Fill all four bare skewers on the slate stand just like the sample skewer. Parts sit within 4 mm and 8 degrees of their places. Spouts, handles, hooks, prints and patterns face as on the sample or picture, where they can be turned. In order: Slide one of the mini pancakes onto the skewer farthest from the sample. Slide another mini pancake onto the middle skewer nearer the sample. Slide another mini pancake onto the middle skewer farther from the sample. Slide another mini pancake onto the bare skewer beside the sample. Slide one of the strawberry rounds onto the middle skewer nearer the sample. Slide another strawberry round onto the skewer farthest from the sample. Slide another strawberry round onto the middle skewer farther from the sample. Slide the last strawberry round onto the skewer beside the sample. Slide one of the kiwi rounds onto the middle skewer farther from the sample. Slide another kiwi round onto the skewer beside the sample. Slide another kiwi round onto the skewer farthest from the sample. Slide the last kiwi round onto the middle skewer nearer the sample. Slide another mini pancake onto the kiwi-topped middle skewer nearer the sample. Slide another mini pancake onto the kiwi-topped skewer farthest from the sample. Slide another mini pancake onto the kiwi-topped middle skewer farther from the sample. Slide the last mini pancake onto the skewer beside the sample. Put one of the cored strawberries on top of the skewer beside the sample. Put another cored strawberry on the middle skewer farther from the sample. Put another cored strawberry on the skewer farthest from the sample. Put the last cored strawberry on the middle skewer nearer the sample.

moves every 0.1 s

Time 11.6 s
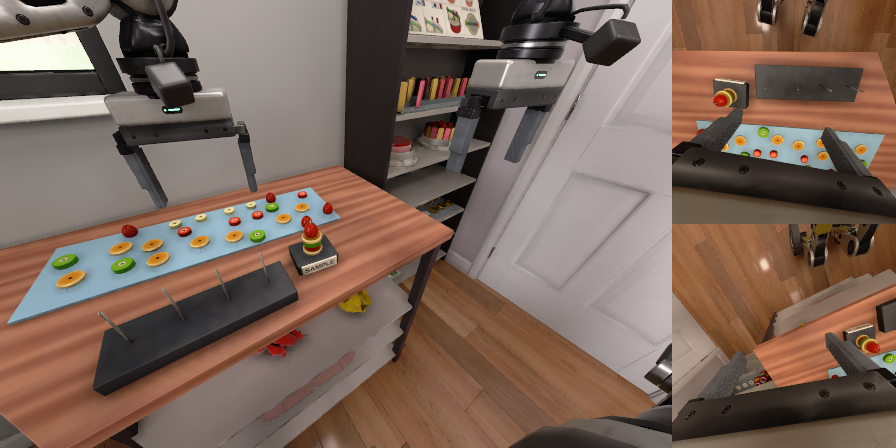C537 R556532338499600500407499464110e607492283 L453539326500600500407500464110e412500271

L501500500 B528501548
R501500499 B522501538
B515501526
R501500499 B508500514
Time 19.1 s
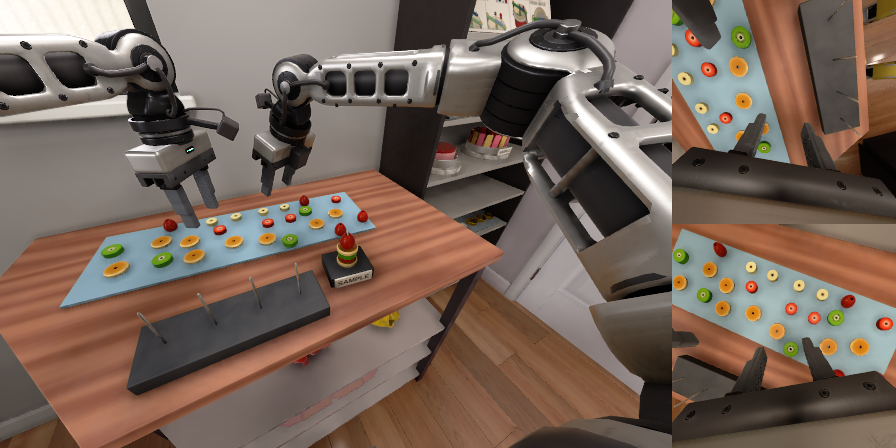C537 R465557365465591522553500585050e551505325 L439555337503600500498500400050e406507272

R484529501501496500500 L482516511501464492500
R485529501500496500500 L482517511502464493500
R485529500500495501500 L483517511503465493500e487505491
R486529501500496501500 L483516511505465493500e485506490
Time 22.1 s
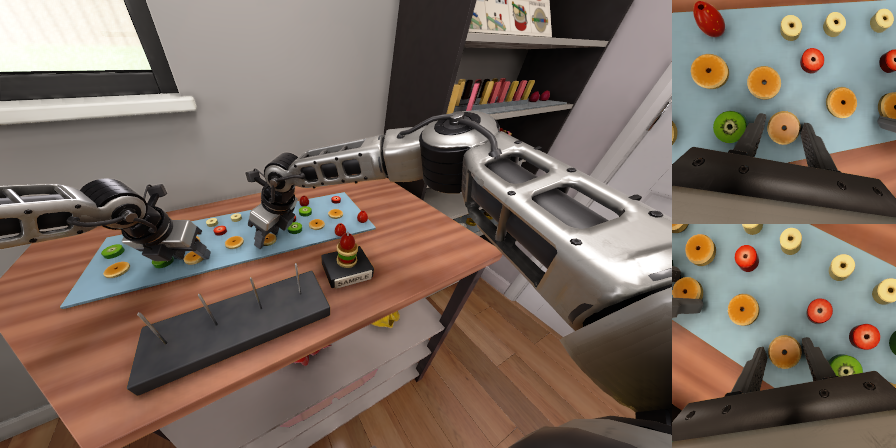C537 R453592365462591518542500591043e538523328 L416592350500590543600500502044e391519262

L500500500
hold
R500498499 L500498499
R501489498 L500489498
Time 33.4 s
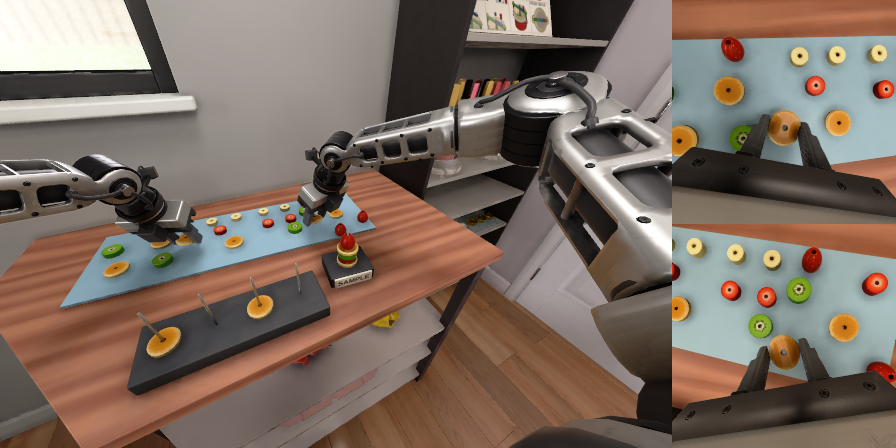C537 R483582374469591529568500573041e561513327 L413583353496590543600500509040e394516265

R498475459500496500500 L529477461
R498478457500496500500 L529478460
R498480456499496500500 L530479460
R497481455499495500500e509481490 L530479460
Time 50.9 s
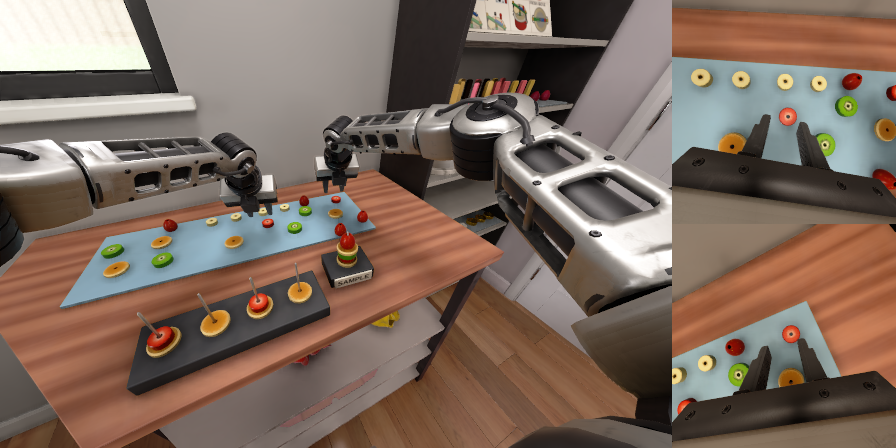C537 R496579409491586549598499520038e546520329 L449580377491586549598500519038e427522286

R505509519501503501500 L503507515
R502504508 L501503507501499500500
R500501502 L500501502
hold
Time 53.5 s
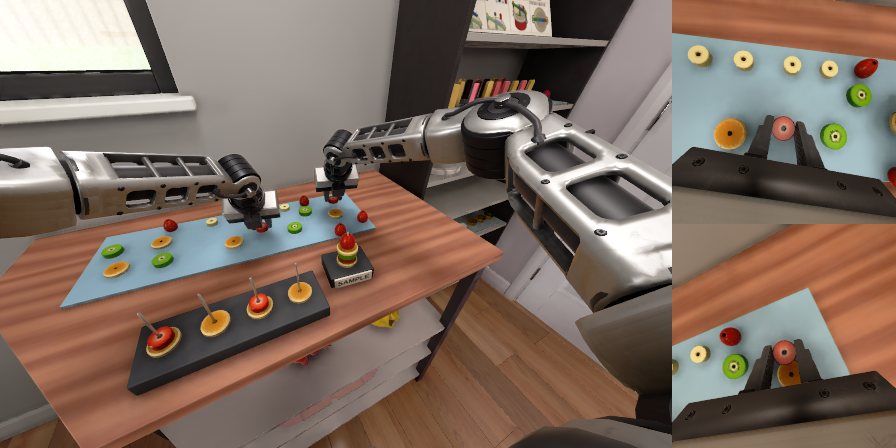C537 R495583402489585551598500521029e553517328 L450586370489585551598500521029e420518283

R491484449499493500500 L499483460499507500500
R491483449499493500500e523483492 L499482460500507500500
R490483449499493500500e519487493 L500482459500508500500
R490484449500493500500e515485492 L500482460499508500500
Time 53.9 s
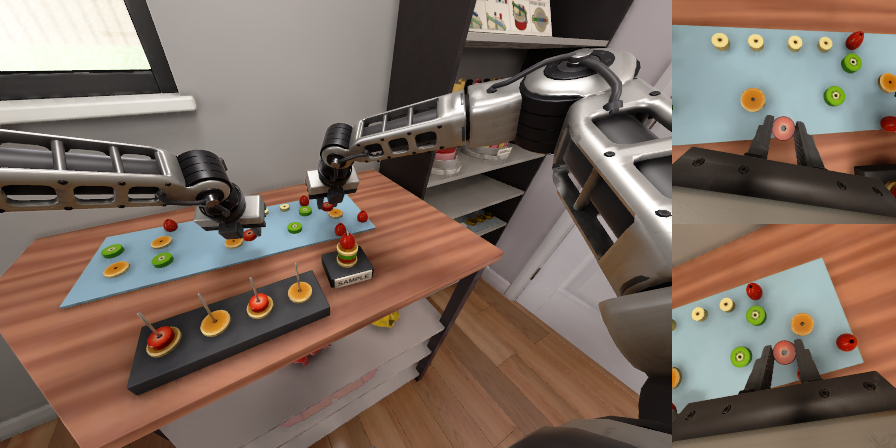C537 R492577383485585550596500529029e563508325 L449579355494585552599500512029e407507273

R490484449500493500500 L499482460499507500500
R490484449499493500500 L499482460500507500500
R490485449499493499500 L499483460500508500500e480485472
R490485449500493499500 L499483460499508500500
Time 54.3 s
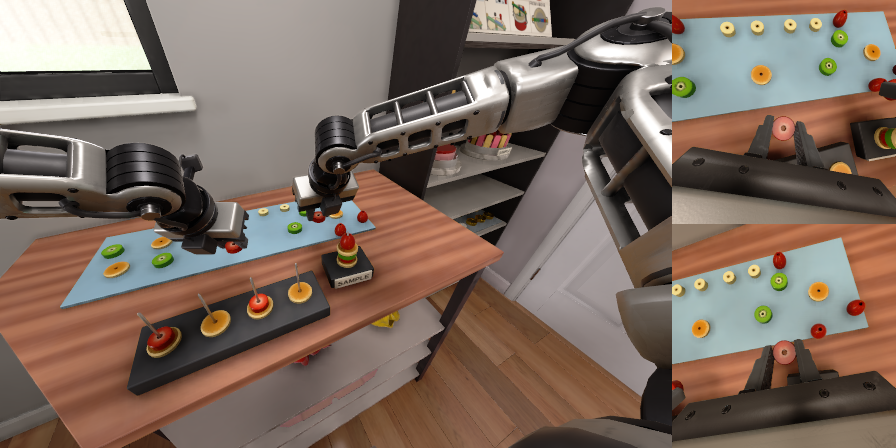C537 R487569358479585548592500540029e567502321 L449570335500585552600500499029e398500261

R490485449500493500500 L499483460499507500500
R490486449499493500500e496485492 L499485459499507500500
R490489449499494500500e492484492 L499487460500507500500
R490492451499494500500e489485494 L499490461500507500500
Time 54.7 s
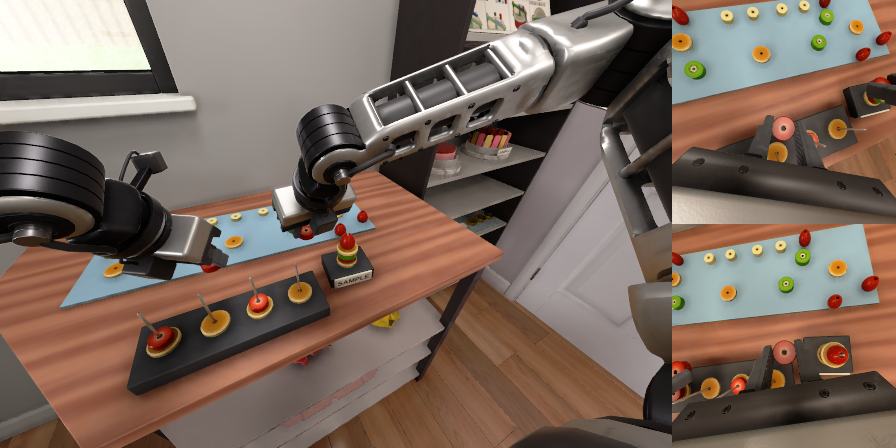C537 R483563335475585545587500549029e566495318 L449564317506585552599500489029e390497247

R492497459500494500500 L500495467499506500500
R495504472500496500500 L500503478499505500500
R497507485499498500500 L500507489
L500504496500501500500
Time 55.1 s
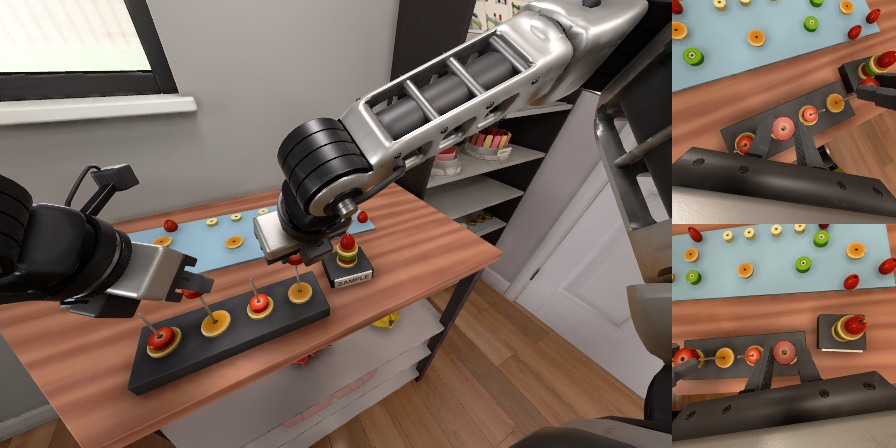C537 R481564322472585544584500554029e562492317 L449564306510586551598500482029e386499240

R500501499
R500500500500499500500 L500500500
hold
R500500500500500500500
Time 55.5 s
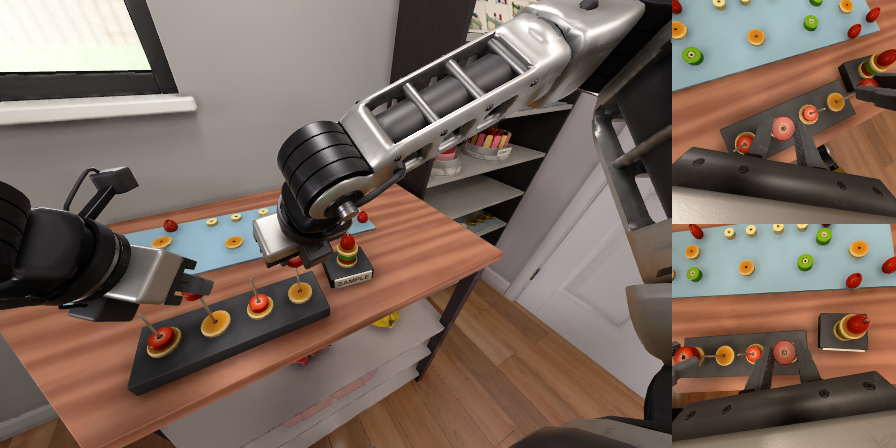C537 R481564322472586543583500555029e562492317 L449564306510586551598500482029e385499240

R500501500 L500501500
R500503500 L501503500
R500505500 L501505500499500500500
R500506500 L500506500
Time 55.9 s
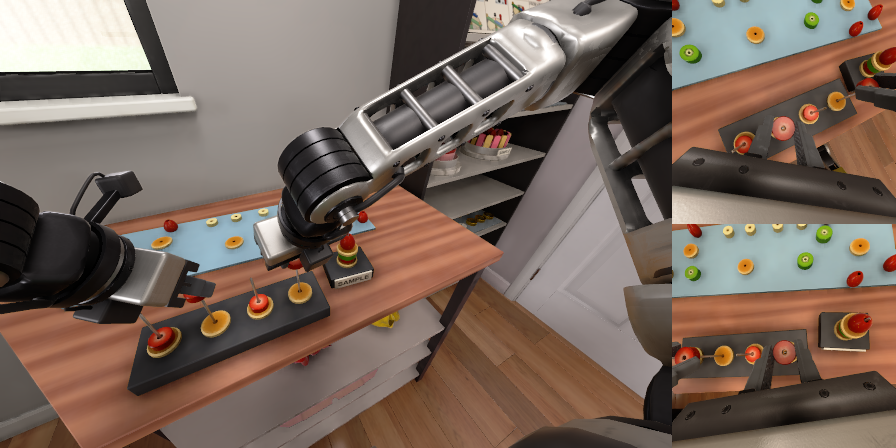C537 R481566321472586543583500555029e561493318 L449566306510586550598500482029e386499241

R500506500 L500506500
R500506500 L500506500
R500506500 L500505500
R500505500 L500504500
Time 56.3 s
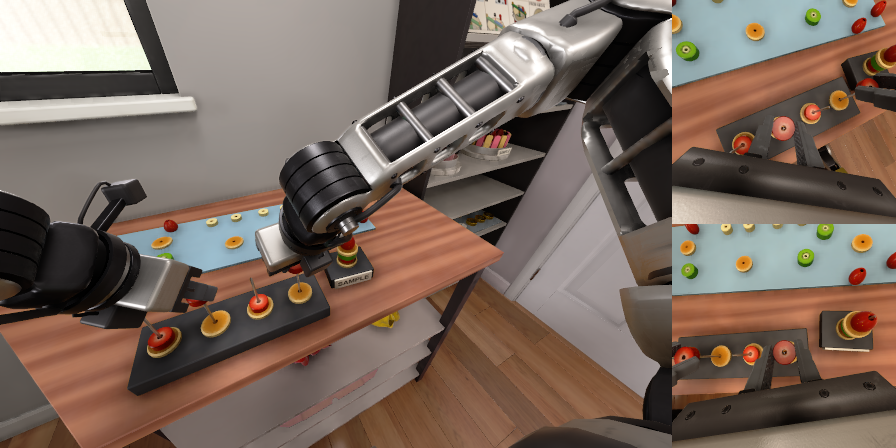C537 R481568322472586543583500555029e561494319 L449568306510586550598500482029e385500242

R500503500500500500509 L500503500500500500509
hold
hold
hold
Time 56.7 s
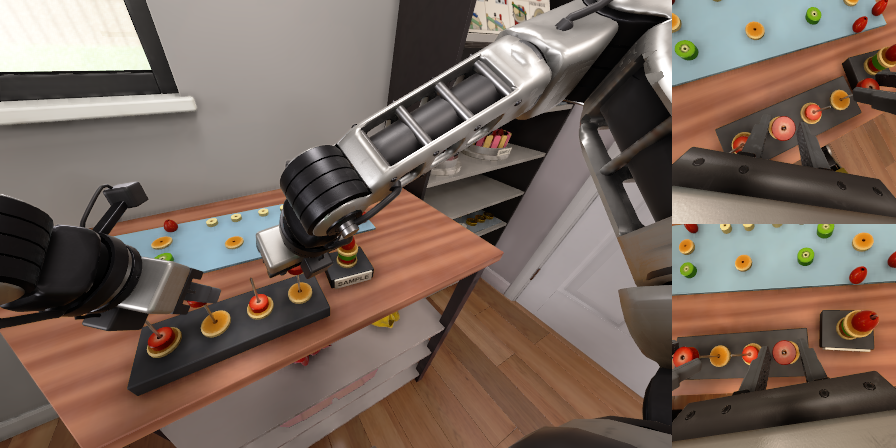C537 R481569321472586543583500555038e560494319 L449569306510586550598500482038e385501242

R500496500 L500496500e502495498
R500488500 L500489500
R500484500 L500485501
R499487501 L500487502
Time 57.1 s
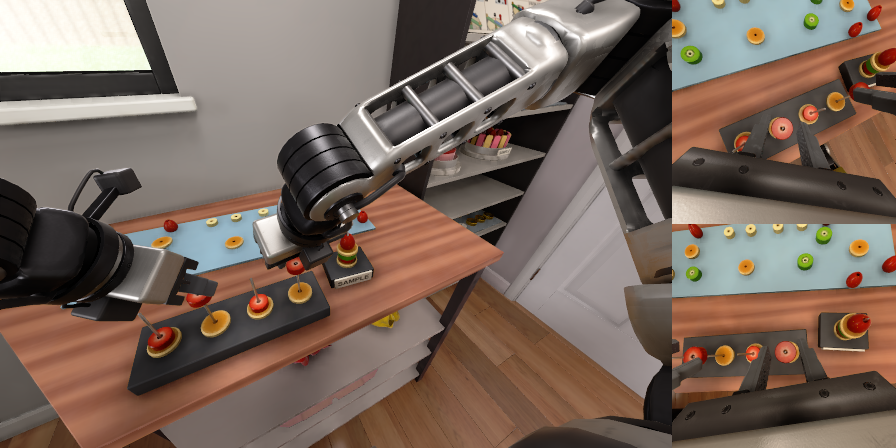C537 R481564321472586543583500555038e562493318 L449564306510586550598500482038e386498240

R499492502 L500492502
L500496501
hold
hold
hold
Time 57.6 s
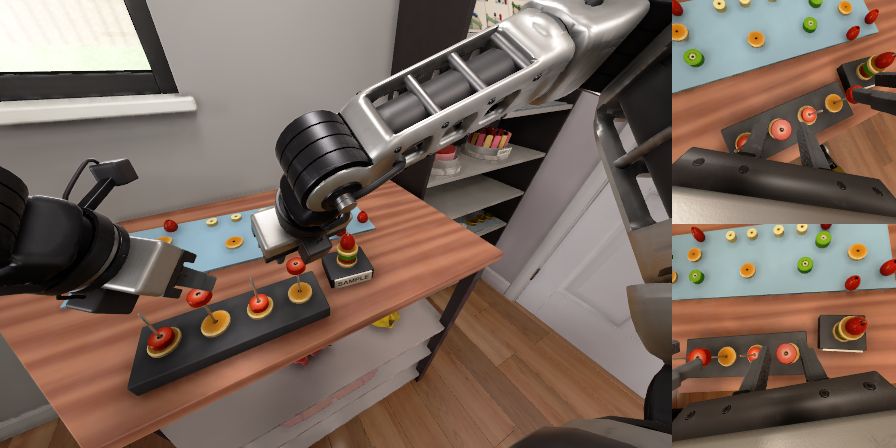C537 R481562322472586543583500555038e562492317 L449562307510586550598500482038e386498240

R500500500500500500475 L500500500500500500475
hold
hold
hold
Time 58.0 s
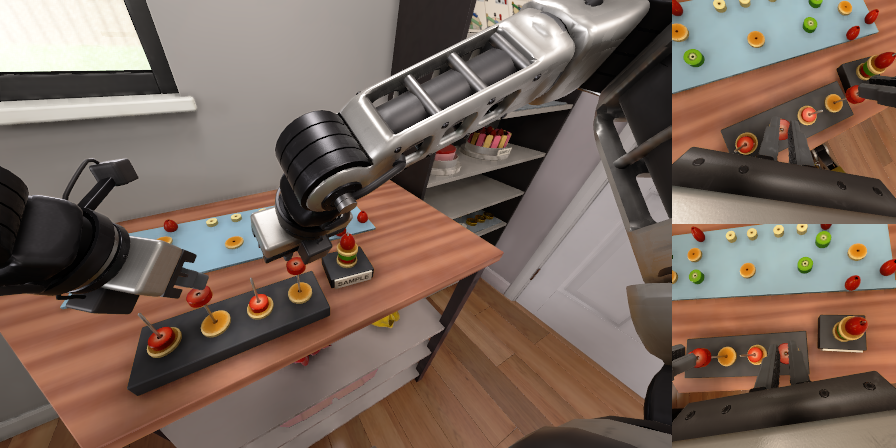C537 R481562322472586543583500555013e562492317 L449562307510586550598500482013e386498240

R500504500e498498499 L500504500
R500512500 L500511500
R500517500 L500516500
R500517501 L500517500
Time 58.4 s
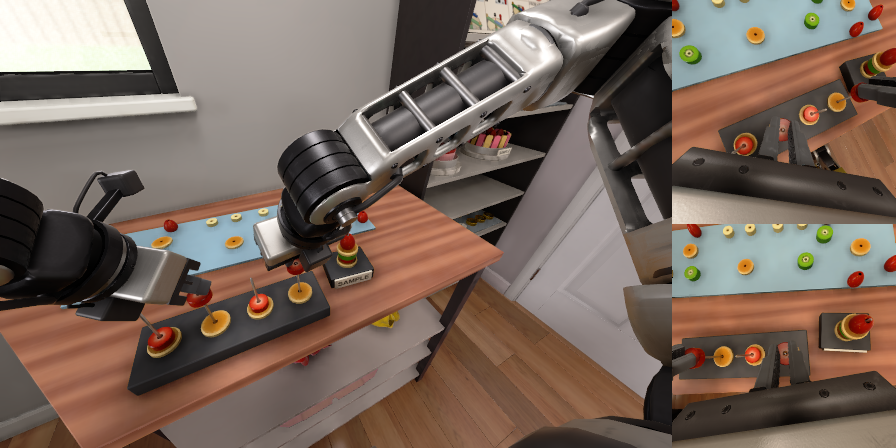C537 R481567322472585543583500555013e561493318 L449566307510586550598500482013e386499241

R500517500 L500517500
R500520500 L500520500e501506508
R500522500 L500522500e501507509
R500522500 L500523500e500510509
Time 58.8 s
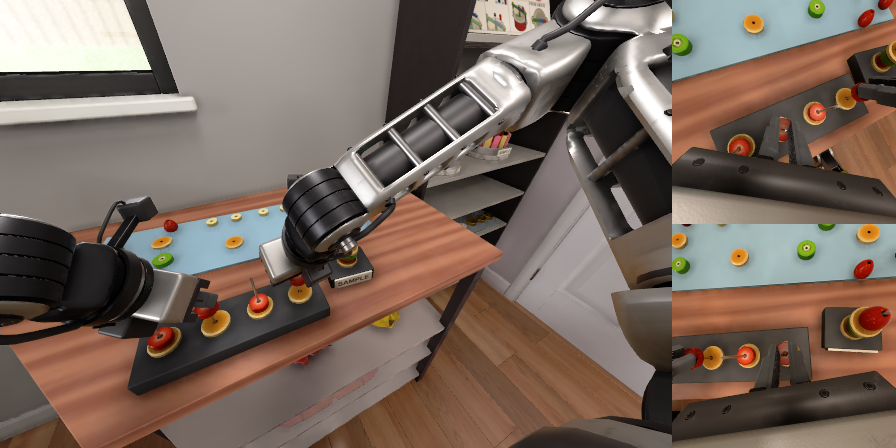C537 R481575322472585543583500555013e558497321 L449575307510586550598500482013e386502245

R500520500 L500520500e501510509
R500516500 L500516500
R500510500 L500511500
hold
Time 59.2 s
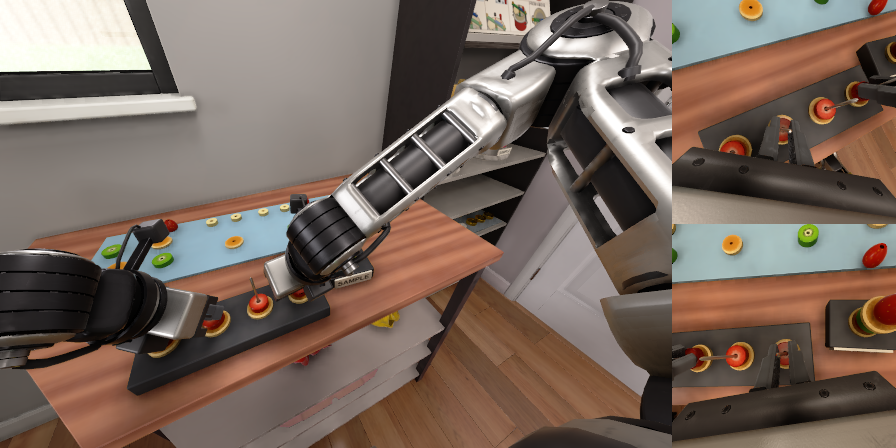C537 R481581322472585543583500555013e556501323 L449581307510586550598500482013e386506248

R500501500
L500501500
hold
R500497500499500500532 L500497500500500500532
R500489500 L500487500
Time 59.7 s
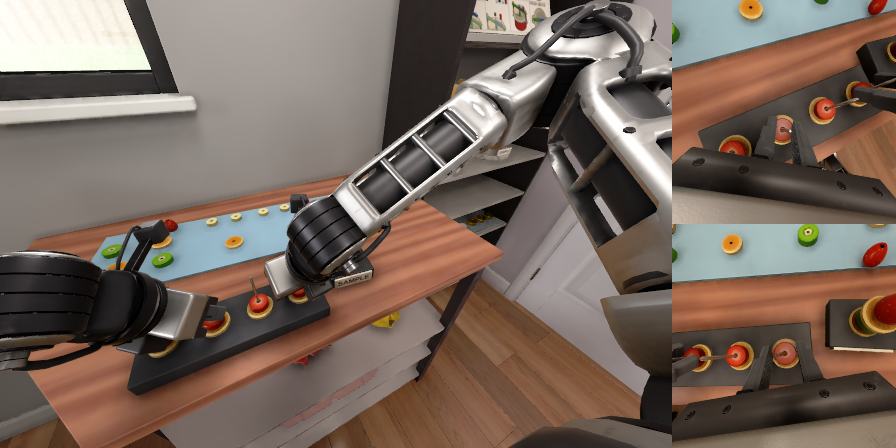C537 R481581322472586543583500555033e556501323 L449581307510586550598500482020e386506247

R499480504500501500500e505487493 L497473502500499500500
R498475512500502499500e506484491 L493461505499496500500
R495479522499502499500 L486460511498494500500
R494490532498502499500 L477468519498494500500
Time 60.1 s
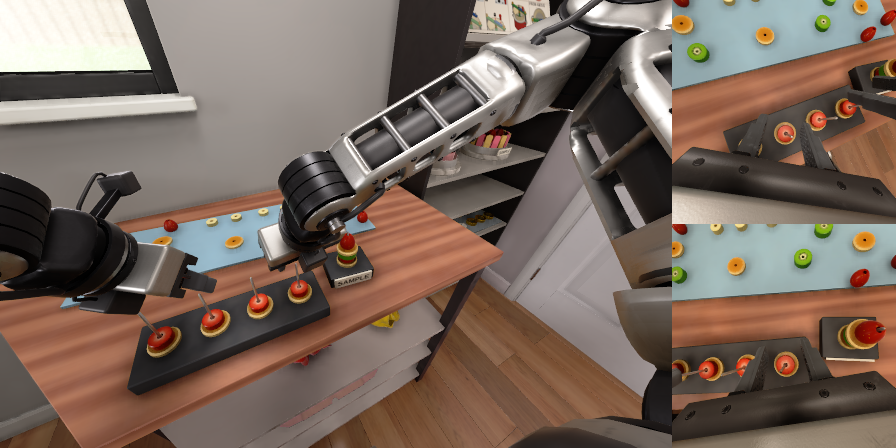C537 R479571329473586543585500553045e559496320 L445565310507587549599499488045e386499241

R493500537498503499500 L469482526498494500500
R492505538498503499500 L464497529498494501500e498503500
R492507538498502499500 L463508529498494501500e499506505
R493508538499502499500 L464514529498494500500e499510508
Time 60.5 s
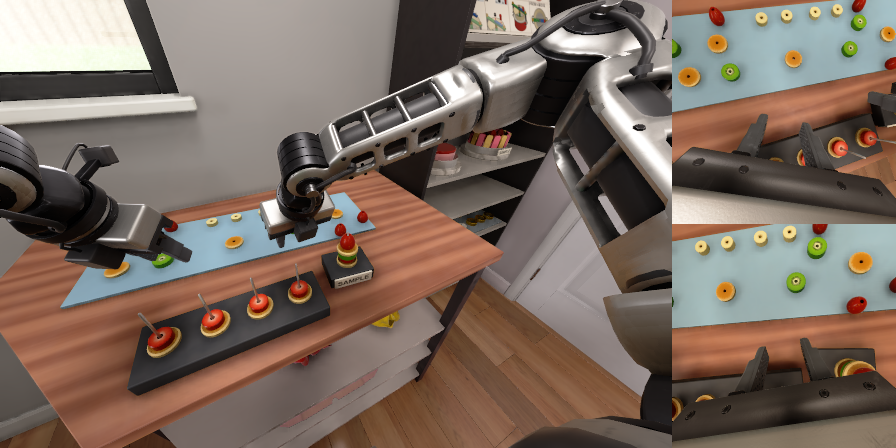C537 R476574345477588541587500550045e557500323 L429564322502588547600500497045e385501240

R493508538499503499500 L464518529498493500500e499512511
R493508538499503499500 L464519529499493500500e500512513
R493508538498503499500 L464519528499494501500
R493508537498502499500 L465519528499494501500
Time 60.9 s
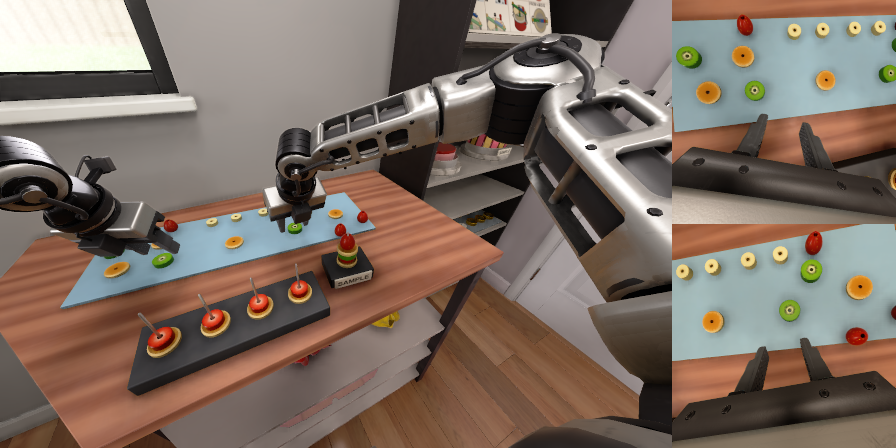C537 R473577362480590539589500546045e552506325 L414573335497590544600500506045e385506246

R493508536499502499500 L466519528498494500500
R493509535499502499500 L467519526498494500500
R494509529499502500500 L472518522499494500500
R496509520499502500500 L482515515500496500500
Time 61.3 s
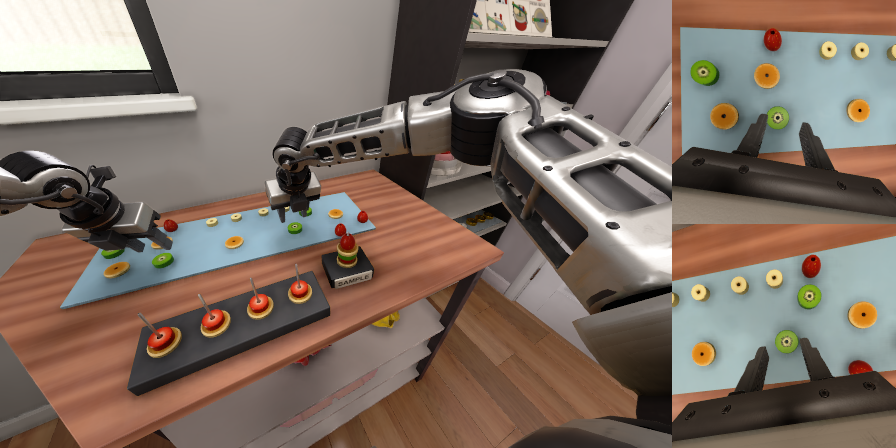C537 R470581375482591538590500543045e545513327 L400581345494591541599500515045e387513253

R498507511 L490510508500498500500
hold
hold
R500500499
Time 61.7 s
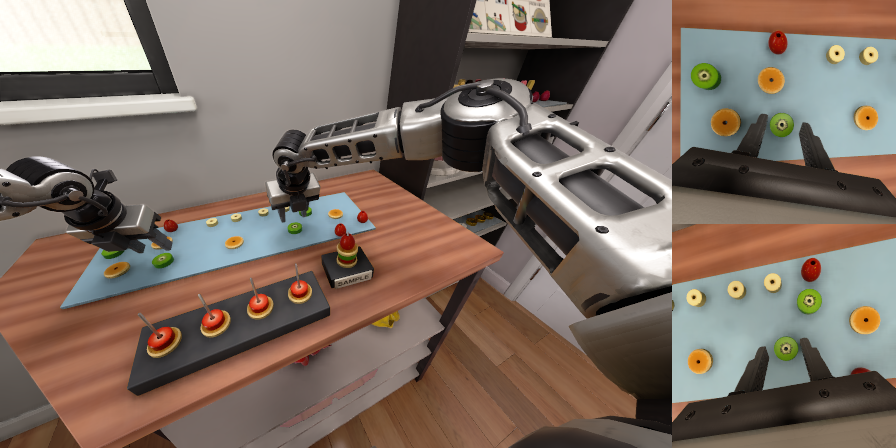C537 R469583377483591537590500543045e543515328 L399583346494591541599500516045e387515255

hold
R500503500 L500503500
R500508501501501500500 L500508500
R500514501501502500500 L500514501
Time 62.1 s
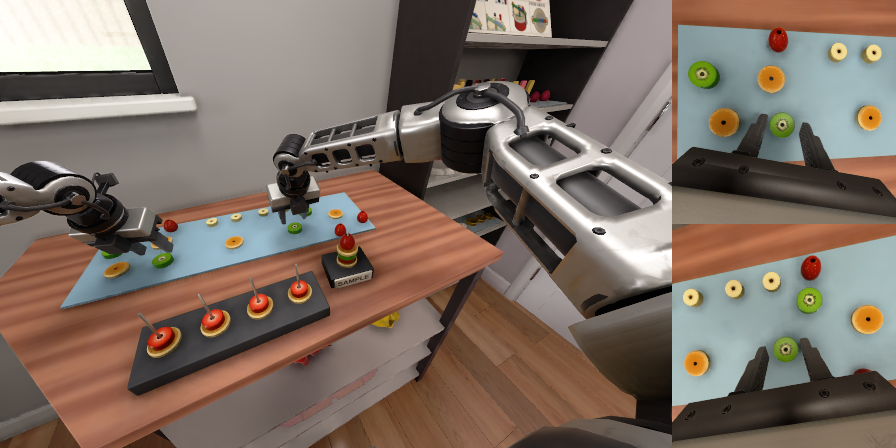C537 R469585378483591539591499542045e543516328 L399585346494591541599500516045e387515255

R500517500501503500500 L500517501501499500500
R500517500 L500517500
R499512500 L501513500
R500508501 L500508500
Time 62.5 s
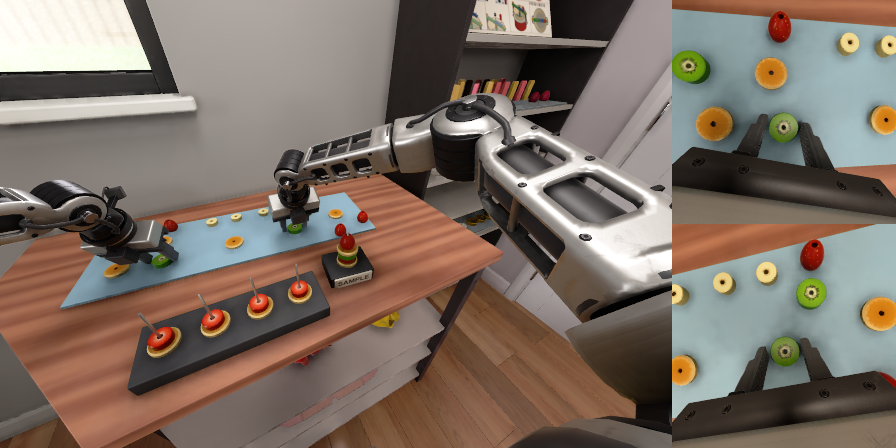C537 R469591377484590539592499540045e541519328 L399592346493590542599499517045e387518257

hold
hold
R500499500500500501490 L500500500500500500490
hold
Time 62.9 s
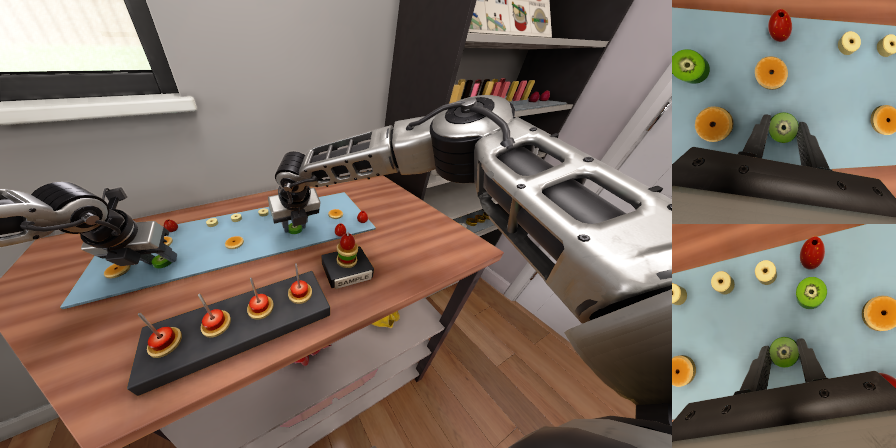C537 R469592378483590539592500540037e541519328 L399592346493590542599500517037e387519257

R500500500500500500500
hold
R500499500 L501499500
R501492497e501491498 L505493496500501500500e501491499
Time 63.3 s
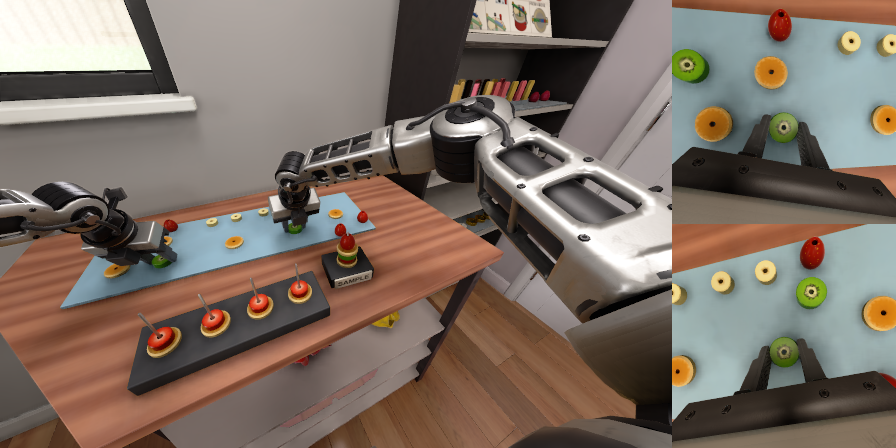C537 R469592377483590539592500540037e541519328 L399592346493591542599500517037e387518257

R502483493 L510486492e499488494
R504476482500497500500 L519479484500502500500e497485489
R505473471500494500500 L527477477500504500500e496482485
R507473464500492500500 L533476473500506500500
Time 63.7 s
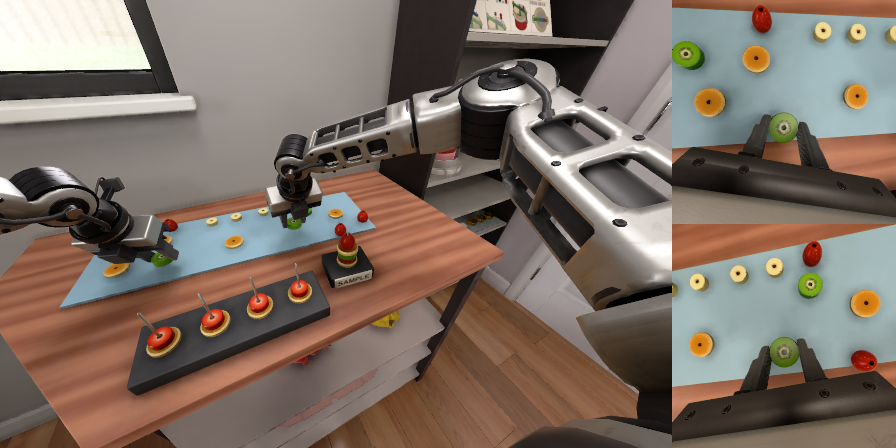C537 R471581368481590539589500545037e546511327 L409582338495590543599500512037e386511252

R507476461500492500500 L534477472500506500500
R508479460499492500500 L535479472499506500500
R508481459499492500500 L535479472499506500500
R508481458499492500500 L535479472500506500500
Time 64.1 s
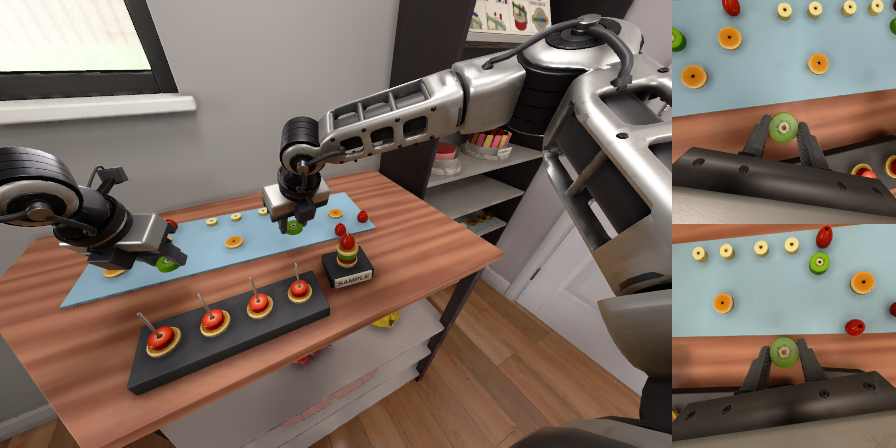C537 R475571351476590536583500556037e556503324 L424573326499590543600500503037e385505246

R508481458500492499500 L535479471500506500500e503484490
R508482458500492499500e515483490 L535480471500506500500e505483492
R508483458499492500500e514484490 L536481471499506500500e505485495
R508487458499492500500 L535485472499505499500e506486497
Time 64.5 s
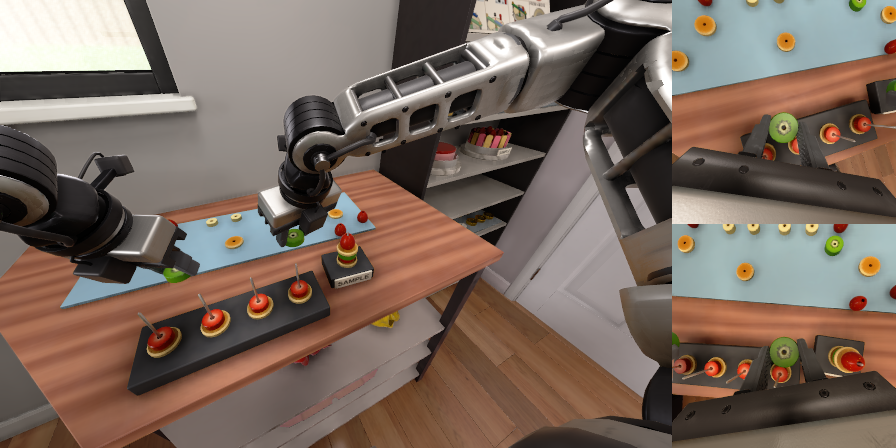C537 R479564332472590533576500565037e563496320 L440564314502590543600500494037e387498242

R508491461499493500500 L533489474500505499500
R506499472500495500500 L524498480500504500500
R503506483500496500500 L514506488499503500500
R500507493 L506506496
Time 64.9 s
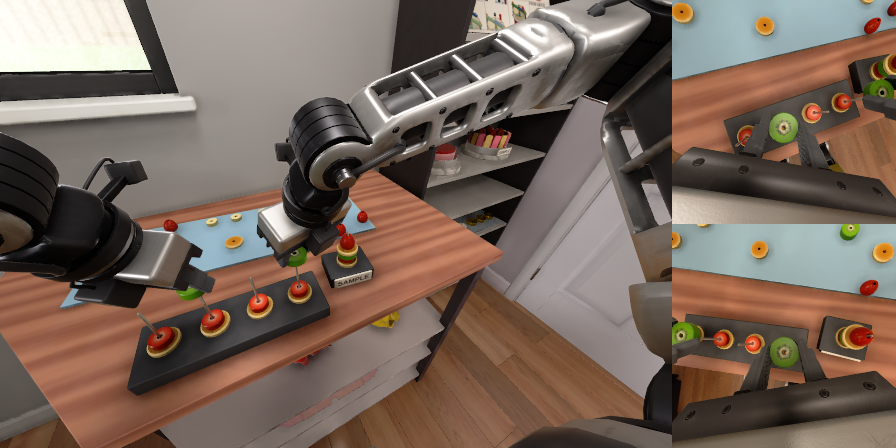C537 R481564321470590531570500571037e566494318 L449564306505591542599500489037e389495243

L502503499
hold
R500500500
L500500500
R500502500 L501501499
R500503500499500499500 L501503499
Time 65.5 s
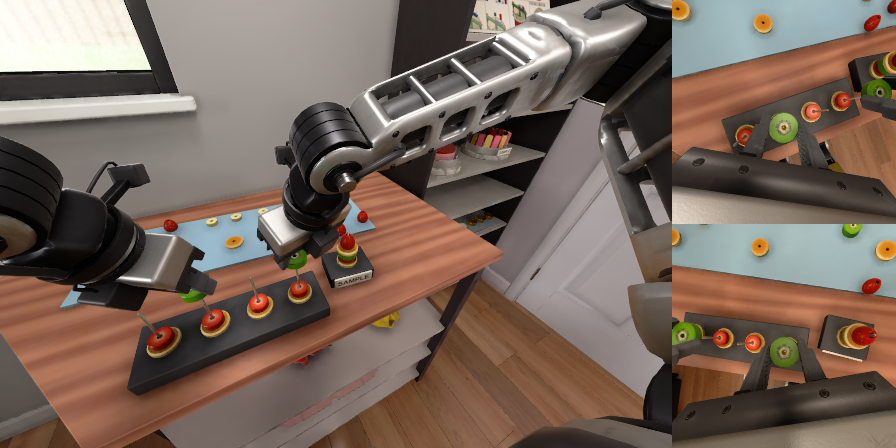C537 R481565321470590530571500571037e566495318 L449565306505591542599500489037e389495243

R500505500 L501505499
R500506500 L500506500
R501506499 L500506500
R500506500 L500506500
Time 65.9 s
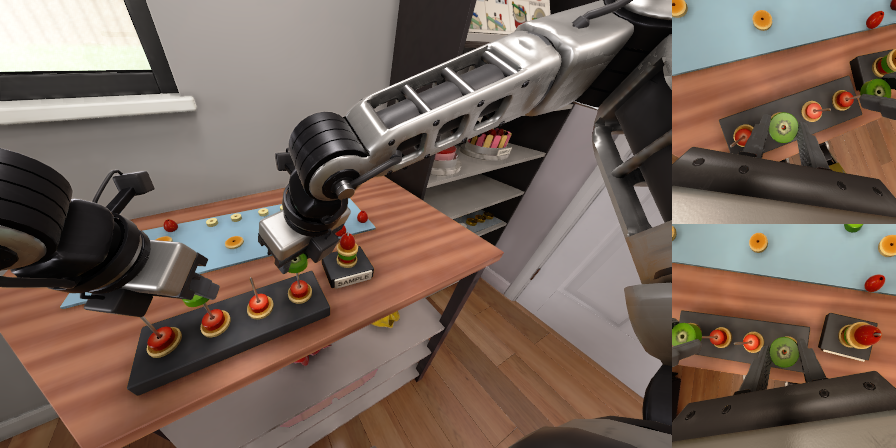C537 R481567321470591530571500571037e565496319 L449567306505591542599500489037e389496244

R500505500 L500505500
R500504500500500500510 L500504500500500500509
hold
hold
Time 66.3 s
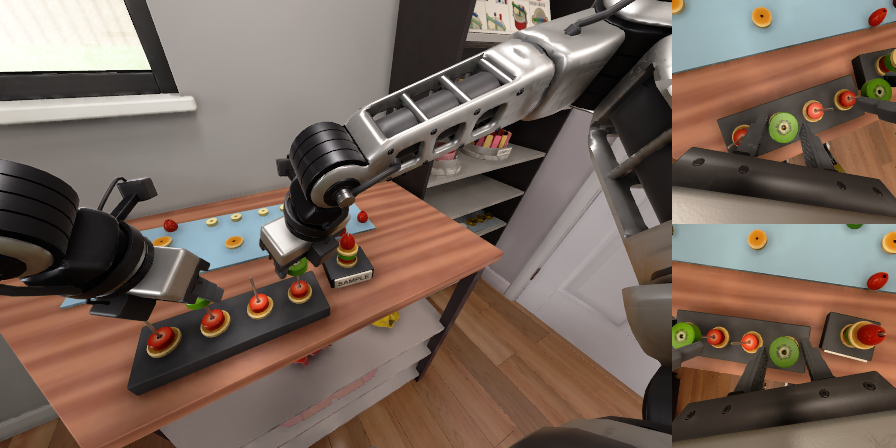C537 R481569321470591530570500571047e565496319 L449569306505591542599500489046e389497245

hold
R500499500
R500492500 L500493500
R500485500 L500485500
R499485501 L500484502
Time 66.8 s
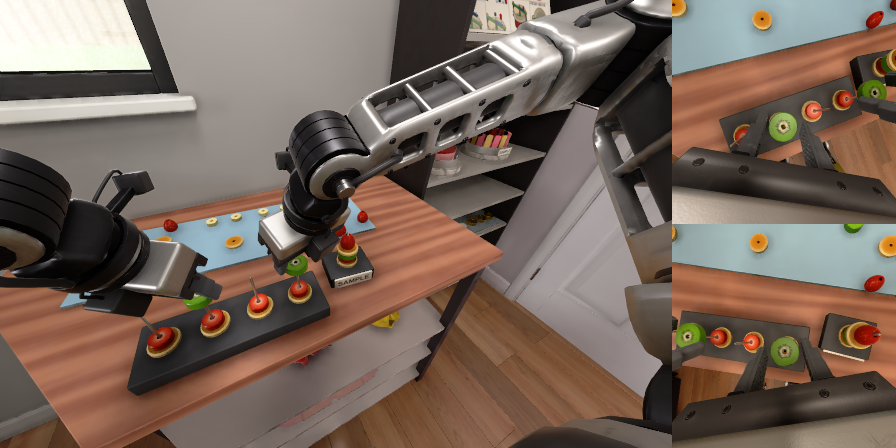C537 R481566321470591530570500571047e566495318 L449567306505591542599500489046e389496244

R498489503 L500489504
L500495503
R500498501
hold
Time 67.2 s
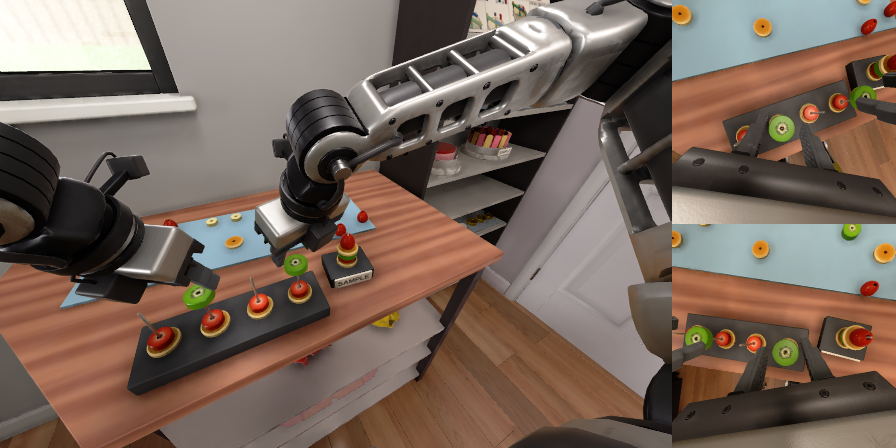C537 R481562322470591530570500571047e566495318 L449562307505591542599500489046e389495243

hold
R500500500500500500467 L500500500500500500467
hold
hold
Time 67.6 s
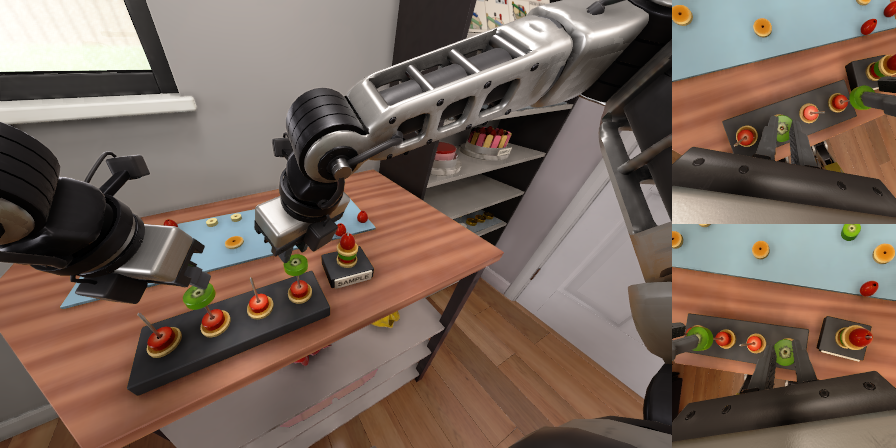C537 R481562322470591530570500571013e566495318 L449562307505591542599500489013e389495243

hold
R499501500 L500501500
R499507500 L500506500e501499501
R499513500e496501502 L500513500e501501503
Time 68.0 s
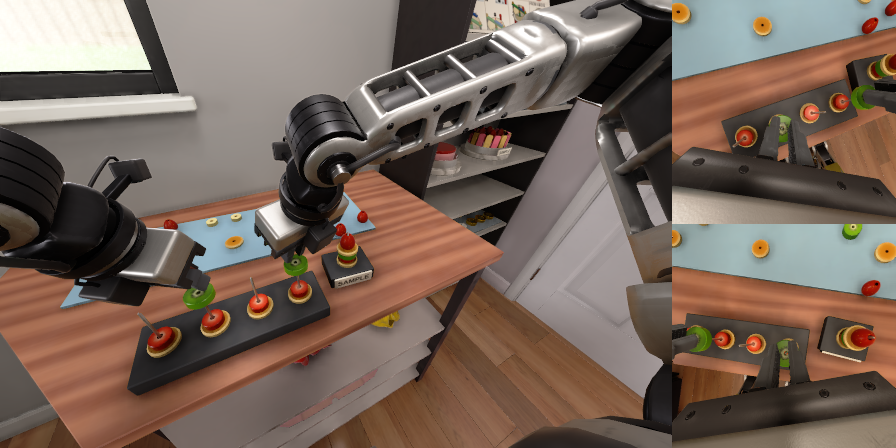C537 R480564322470591530571500571014e565495318 L449564307505591542599500489013e390495244

R500515500 L499515500
R500513500 L500514500
R500516500 L500516500
R500518500 L500518500
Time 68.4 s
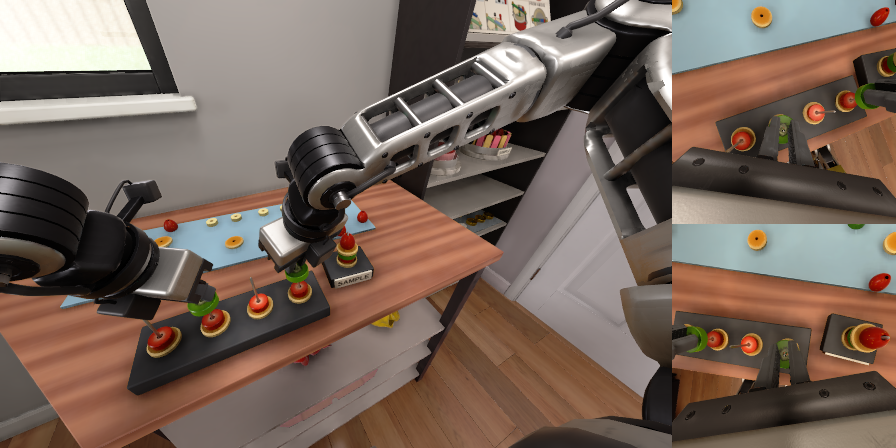C537 R480571322470591530570500571014e564497320 L449571307505591542599500489013e389497246

R500519500 L500518500
R500518500 L500518500
R500515500 L500515501
R500512500 L500511501
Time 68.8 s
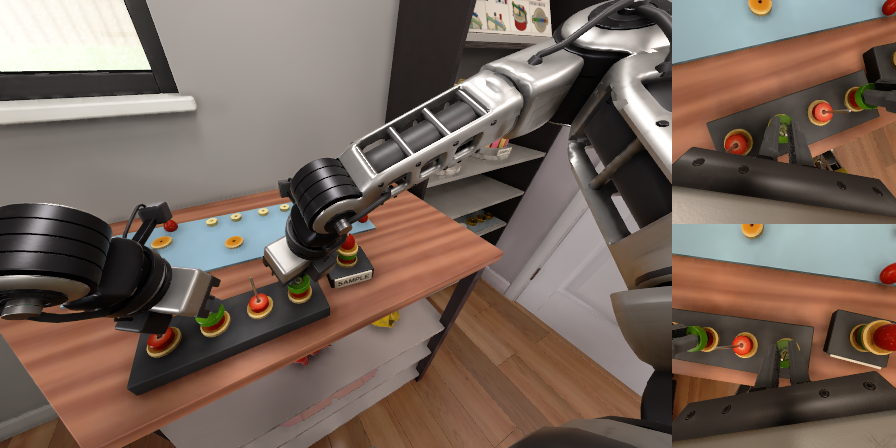C537 R480577322470591530570500571014e562500322 L449577307505591542599500489013e389500249

R500507500 L500506500
hold
L500501500
hold
R500500500500500500532 L500500500500500500532
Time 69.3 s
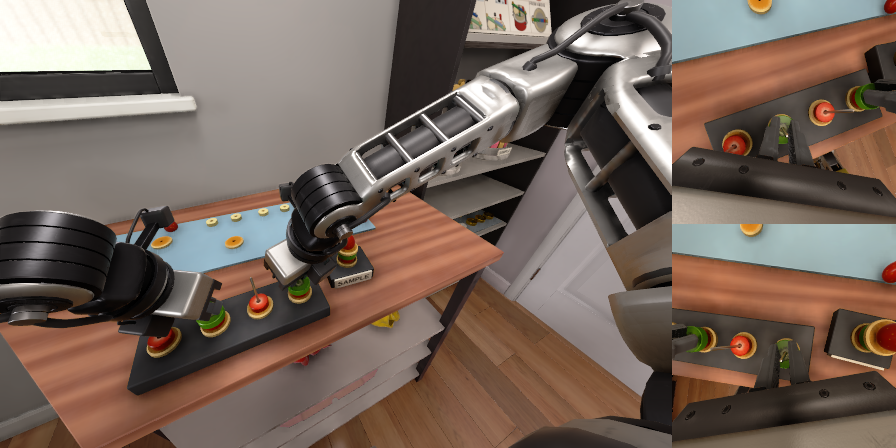C537 R480578322470591530571500571014e561501322 L449578307505591542599500489013e389501250

R500493500 L500490500e501492495
R500483500 L499478500e501487490
R500472505 L495465503500499500500e499486483
R499467512500501500500e509486490 L488459507500498500500e497488480
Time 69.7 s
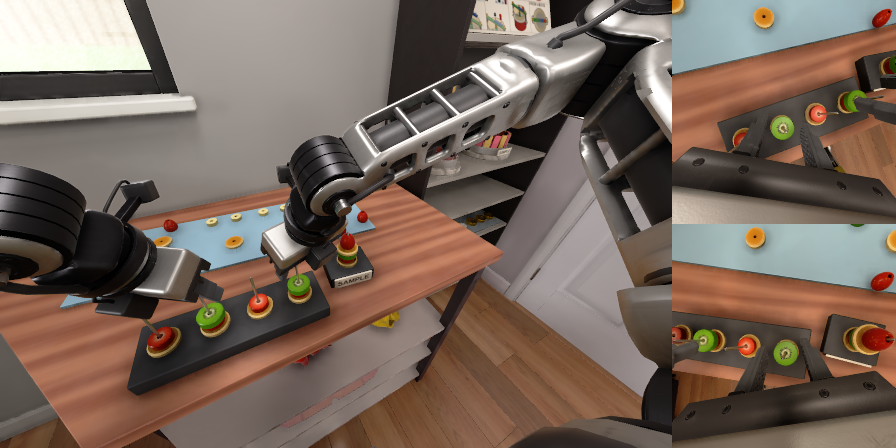C537 R480570323470591530571500571046e564498320 L448567308505591542599500490045e389496246

R498475524 L475467515500498500500
R497487535500501500500 L462483522500497500500
R497499541 L454498526500497500500
R497505542500501500500 L453506526500497500500
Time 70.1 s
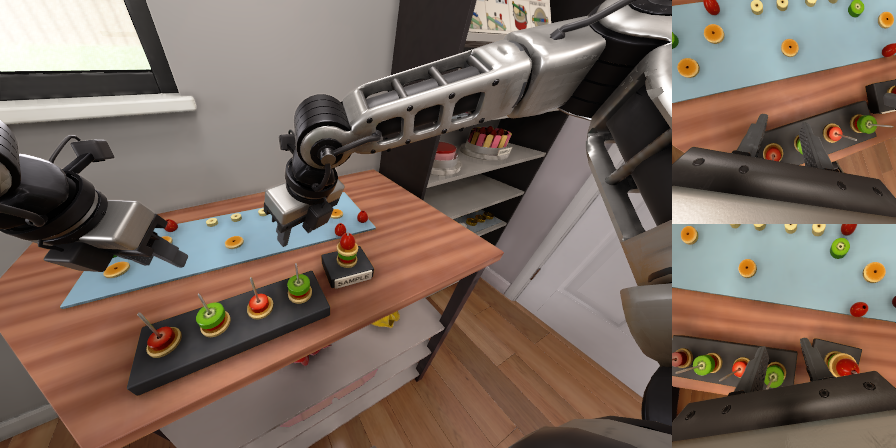C537 R479565338471591530572500570046e566498320 L431561317503591542600499494045e385499239

R497509541 L454511525500497500500
R497510541501501500500 L454513526500497500500e495512501
R497511542 L454514526500497501500
R497510541500501500500e489511507 L454513526501497501500
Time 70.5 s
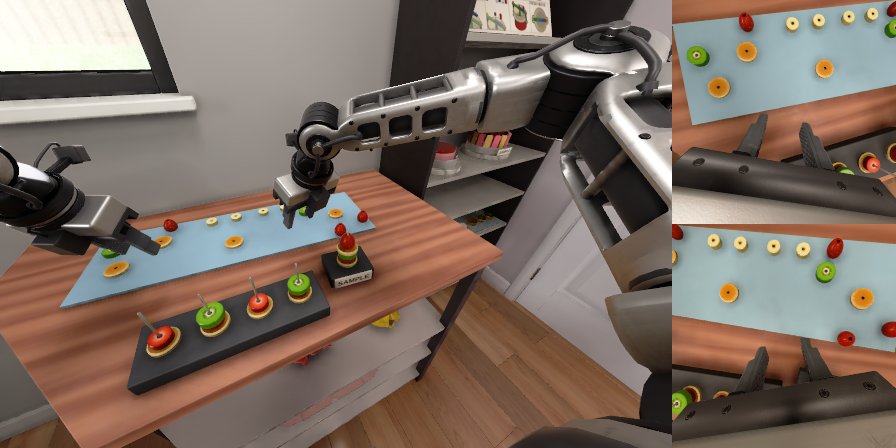C537 R477570357471591531572500569046e563504323 L411567328501591542600500498045e382505239

R497510541500501500500e487510506 L455513526501497500500
R497510541 L454513525500497500500
R497511541501501500500 L455513526500497501500
R497510541501502500500 L455512526500497501500
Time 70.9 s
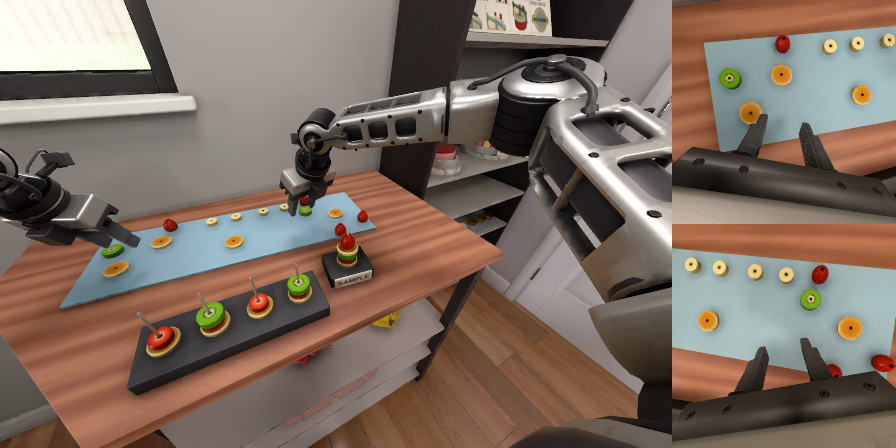C537 R476574375472591531573499568046e557510326 L391573339499591542600500502045e382511244

R497510540 L455513526501497500500
R497511541500501501500 L455513525501497500500
R497511540500501501500 L456514524500496500500
R498512537 L460514523500497501500
